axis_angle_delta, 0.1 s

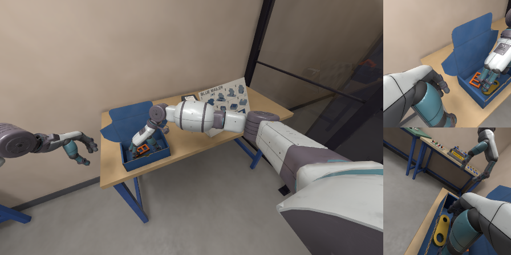R 654 -10 57, 0 0 -100, 4 100 0, 103, tips 21 -8 153, 29 127 154, 6 102 155. L 653 220 161, -14 -23 -96, -97 24 9, 56, tips 21 -20 153, 30 -96 155, 6 -96 154. Base. Head -25 42. Camera 121 -35 663, 67 -31 -67, -42 -91 0

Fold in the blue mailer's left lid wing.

right position: 0.2 -0.8 0.0; rotation: 0.00 0.00 -1.00 2.0; gripper: 8.8; thumb: 0.0 1.6 0.3; index: 0.0 -1.2 0.3; middle: 0.0 -0.3 -0.1
left position: 0.0 0.0 0.0; gripper: 5.5; thumb: 0.0 0.0 0.0; index: 0.0 0.0 0.0; middle: 0.0 0.0 0.0
